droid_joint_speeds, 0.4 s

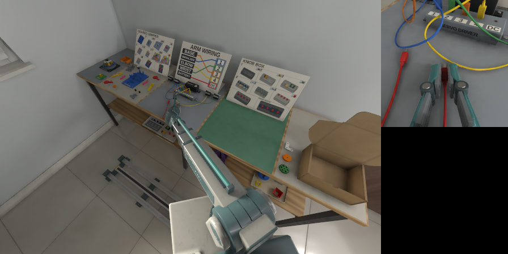R joints -16 76 58 70 -62 -32 -107, 796 107 828, 87 -23 -44, -26 -97 0, 10. Torso joints 579. Base. Camera 28 156 1561, 60 -11 -79, -19 -98 0

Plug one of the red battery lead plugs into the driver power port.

[0.08, 0.39, 0.007, 0.006, 1.17, -0.60, -0.94, 1.00, 0.000, 0.000, 0.000, 0.000]
